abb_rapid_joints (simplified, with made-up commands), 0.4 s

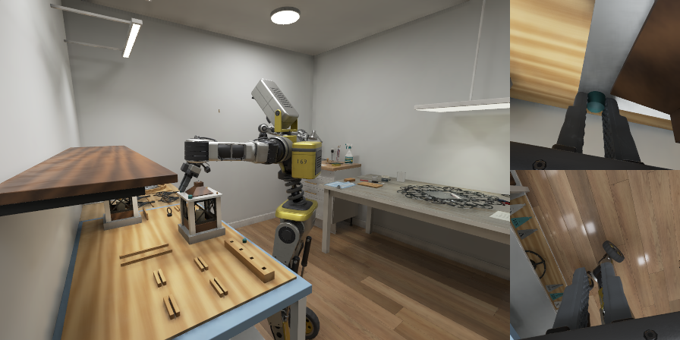R joints 133 81 -115 121 -75 102 -106, 329 -349 290, 0 0 -100, -56 -83 0, 14. L joints 98 62 -99 119 -114 100 116, 432 333 222, 25 43 -86, -87 50 -1, 17. Torso joints 483. Base. Camera -348 1115 486, 45 -88 -17, -89 -45 -1
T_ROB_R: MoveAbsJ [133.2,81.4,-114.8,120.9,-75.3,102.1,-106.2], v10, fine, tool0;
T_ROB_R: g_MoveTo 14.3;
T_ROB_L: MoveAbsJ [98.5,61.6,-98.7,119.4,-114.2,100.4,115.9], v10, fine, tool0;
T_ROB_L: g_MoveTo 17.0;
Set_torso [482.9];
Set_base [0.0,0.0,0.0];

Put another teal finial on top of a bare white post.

T_ROB_L: MoveAbsJ [98.4,61.7,-98.7,119.3,-114.0,100.3,115.8], v10, fine, tool0;
T_ROB_L: g_MoveTo 30.0;
